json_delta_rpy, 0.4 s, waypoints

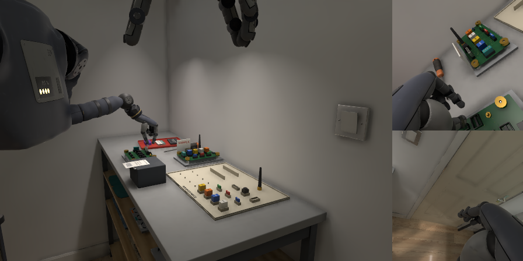R 399 -269 454, 0 0 -100, 100 0 0, 96, tips 15 -12 123, 21 106 124, 4 106 125, -13 107 122, -28 104 102. L 250 673 92, 0 0 -100, -92 -39 0, 3, tips 12 -33 124, 19 -59 127, 6 -43 74, -10 -40 66, -22 -39 60. Base. Camera 390 -574 414, 6 97 -21, 100 -6 0

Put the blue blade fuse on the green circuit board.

{"right": {"position": {"x": 0.3, "y": -0.3, "z": -0.2}}, "left": {"position": {"x": 79.7, "y": -121.2, "z": 5.4}, "rotation": {"roll": 0.0, "pitch": -0.1, "yaw": 1.5}, "grip": 0.07, "thumb": {"thumb_x": 1.6, "thumb_y": 1.4, "thumb_z": 0.0}, "index": {"index_x": -2.5, "index_y": -3.3, "index_z": -1.6}, "middle": {"middle_x": 0.0, "middle_y": 0.0, "middle_z": -0.7}, "ring": {"ring_x": 0.0, "ring_y": 0.0, "ring_z": 0.1}, "little": {"little_x": 0.2, "little_y": 0.0, "little_z": 0.1}}}
